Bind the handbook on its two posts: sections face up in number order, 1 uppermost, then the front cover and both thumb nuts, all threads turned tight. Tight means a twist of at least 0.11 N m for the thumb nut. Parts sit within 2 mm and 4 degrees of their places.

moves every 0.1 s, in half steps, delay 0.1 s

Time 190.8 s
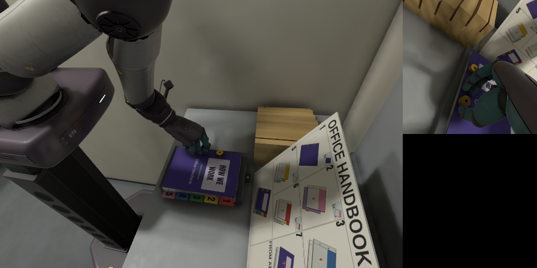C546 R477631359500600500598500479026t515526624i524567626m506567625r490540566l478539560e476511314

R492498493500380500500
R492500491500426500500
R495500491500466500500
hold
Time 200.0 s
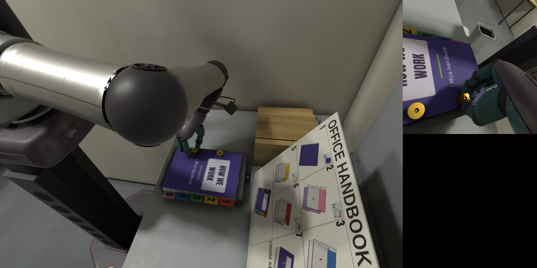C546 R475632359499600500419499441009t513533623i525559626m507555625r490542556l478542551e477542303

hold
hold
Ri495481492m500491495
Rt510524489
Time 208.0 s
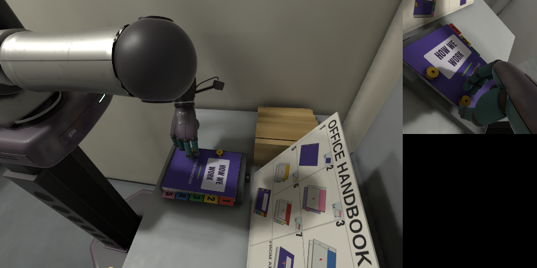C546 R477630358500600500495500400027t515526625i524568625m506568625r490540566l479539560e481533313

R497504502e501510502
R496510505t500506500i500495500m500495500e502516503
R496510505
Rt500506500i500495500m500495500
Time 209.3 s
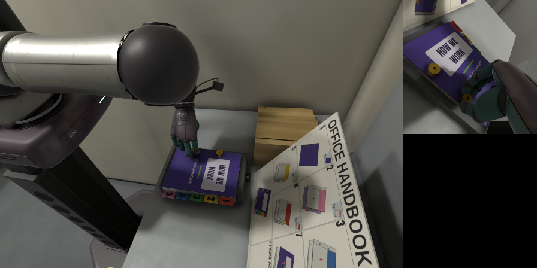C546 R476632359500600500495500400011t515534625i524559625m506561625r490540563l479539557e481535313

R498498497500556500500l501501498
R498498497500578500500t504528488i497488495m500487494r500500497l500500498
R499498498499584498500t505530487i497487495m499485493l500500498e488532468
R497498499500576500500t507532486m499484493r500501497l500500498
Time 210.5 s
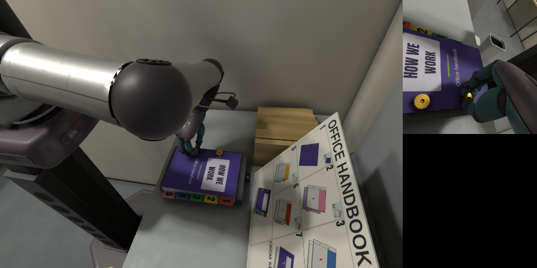C546 R477632359500600499430500429009t512535624i524555624m506562626r490542556l478541551e478541305

hold
R494498501500500500500
hold
hold
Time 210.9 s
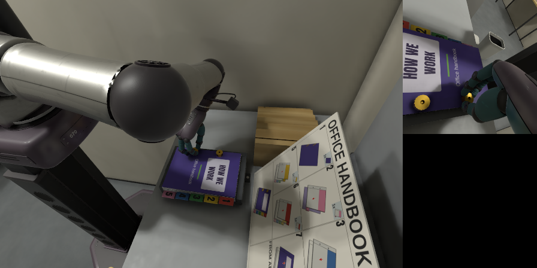C546 R477632359500600500429500429008t512536624i524555624m505562626r490543555l478542551e477541305

R494498501500514500500t512531486
R494498501500526500500
R494498501501530502500
R492498502501524502500
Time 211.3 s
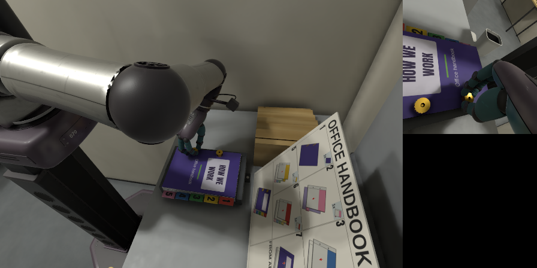C546 R477632359500600499423500436008t515536624i523555624m505563626r490543555l478542551e477542304

Ri497490496m500479490
Rt494519490i498491496m500483492
R500498507
Ri499487495
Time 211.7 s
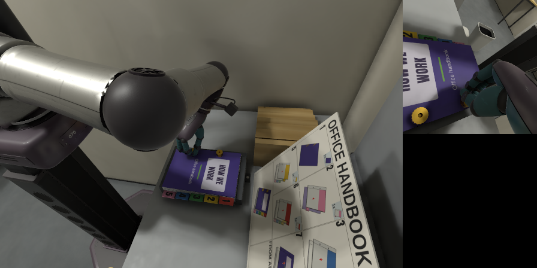C546 R476632358499600499419499441000t526552619i522556625m504556624r490543555l478542551e476542302

hold
Ri498486494
R501494506
R501488506m501487494
R501480506
R501474506
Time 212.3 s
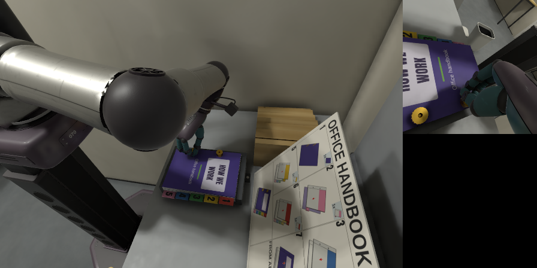C546 R476631358499600499419499441000t526553618i522558625m506556625r490543555l478542551e476542302

R503476505t495509495i499486494m500490494r500500501l500499501
Rt492496501i500495497m500500498r500498503l500500503e498500497
Rt490480505i501505499m501515503r500498505l501498506
Rt490475506i500509500m501519505r500499506l501498507
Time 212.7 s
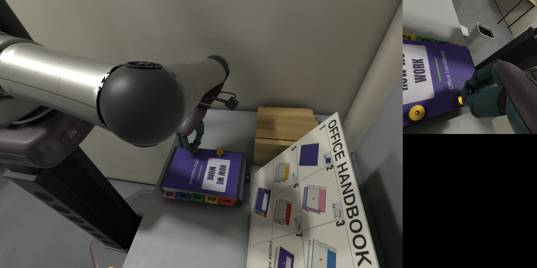C546 R476628359499600500419499441000t521547620i523559624m506555622r490541559l478541554e476541302

Rm500513503r500499504
Rr500500502l501499503
Rr500500502l500500501
Rr500500502l500500501
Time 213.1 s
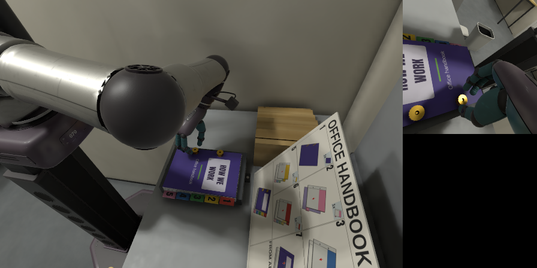C546 R476628359499600500419499441026t515527624i523567625m506567625r490540564l478539559e476541302

Rr500500502
Rr500500502
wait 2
R494468497
R489436493
R481402488e486420480
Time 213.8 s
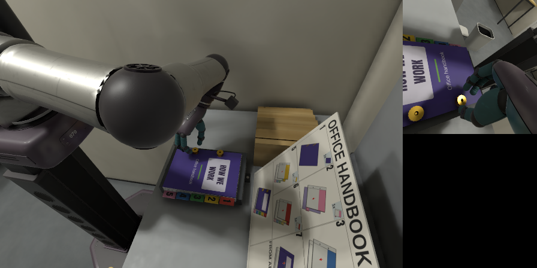C546 R476624359499600500419499441026t515526624i523567625m506567625r490540566l478539560e475539301

R476384482e479394480
R470374480e472392475
R468380481e466392478
R476412486500500500500e472422484
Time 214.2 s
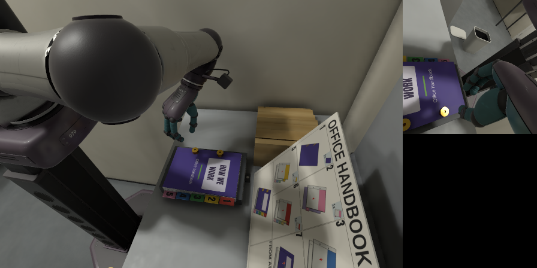C546 R472605356500600500419500441026t515526624i523567625m506567625r490540566l478539560e471522297

Re484452496
R494482497
hold
hold
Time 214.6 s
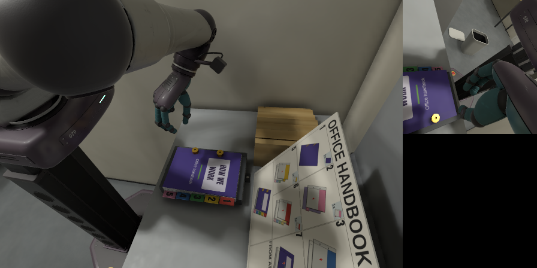C546 R470599355500600500419500441026t515526624i523567625m506567625r490540566l478539560e469516296

hold
hold
hold
hold
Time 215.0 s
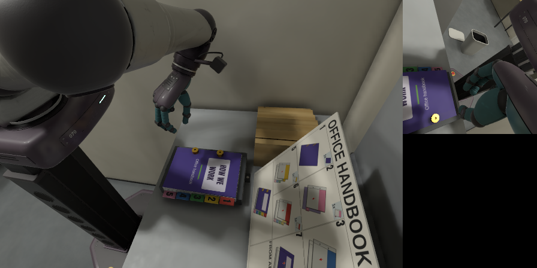C546 R470599355500600500419500441026t515526624i523567625m506567625r490540566l478539560e469516296

hold
hold
hold
hold
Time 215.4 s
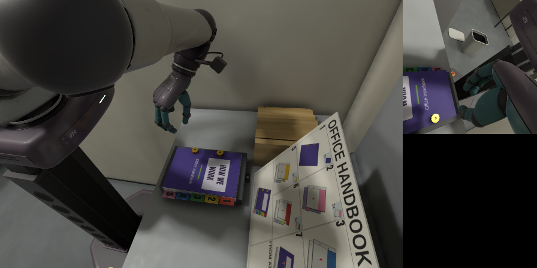C546 R470599355500600500419500441026t515526624i523567625m506567625r490540566l478539560e469516296

done
